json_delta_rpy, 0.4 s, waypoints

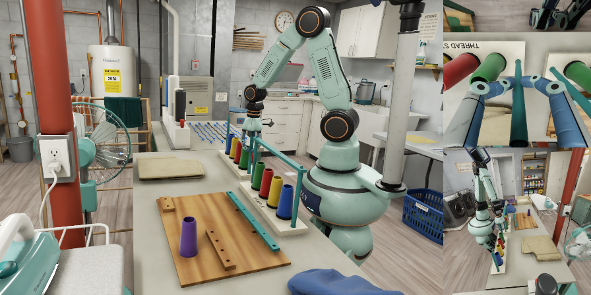R 216 -257 139, 0 0 -100, 48 88 0, 9, tips 0 -11 145, 13 7 145, -10 6 145. Base. Camera 683 919 525, -26 -92 -29, -97 25 5

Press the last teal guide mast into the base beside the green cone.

{"arm": {"position": {"x": 0.0, "y": 0.2, "z": 1.7}, "rotation": {"roll": 0.5, "pitch": -0.2, "yaw": -1.0}, "grip": 0.00, "thumb": {"thumb_x": 0.0, "thumb_y": -1.4, "thumb_z": 0.4}, "index": {"index_x": 1.0, "index_y": 0.0, "index_z": 0.3}, "middle": {"middle_x": -0.5, "middle_y": 1.0, "middle_z": 0.5}}}
